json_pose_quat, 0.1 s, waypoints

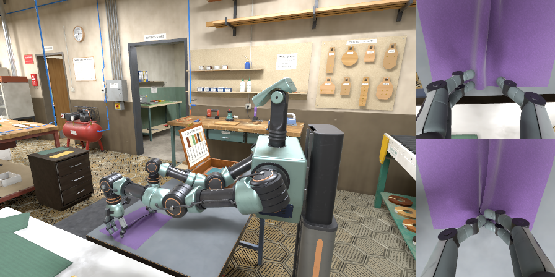R 636 -53 821, 3 12 -99, 98 -19 0, 0, tips 0 -8 144, 12 5 145, -12 5 145. L 695 151 825, 1 -1 -100, -96 27 -1, 38, tips 0 28 146, 12 -27 147, -12 -27 147. Base. Camera 79 882 1458, 26 -93 -24, -96 -27 0
{"right": {"position": [0.636, -0.053, 0.821], "rotation": [0.038, -0.771, -0.634, -0.048], "gripper": 0.000, "thumb": [0.000, -0.008, 0.144], "index": [0.012, 0.005, 0.145], "middle": [-0.012, 0.005, 0.145]}, "left": {"position": [0.695, 0.151, 0.825], "rotation": [0.001, -0.605, 0.796, -0.008], "gripper": 0.038, "thumb": [0.000, 0.028, 0.146], "index": [0.012, -0.027, 0.147], "middle": [-0.012, -0.027, 0.147]}, "base": [0.000, 0.000, 0.000]}

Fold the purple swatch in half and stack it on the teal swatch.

{"right": {"thumb": [0.000, -0.001, 0.140], "index": [0.012, -0.001, 0.142], "middle": [-0.012, -0.002, 0.142]}, "left": {"position": [0.695, 0.151, 0.819], "gripper": 0.037}}
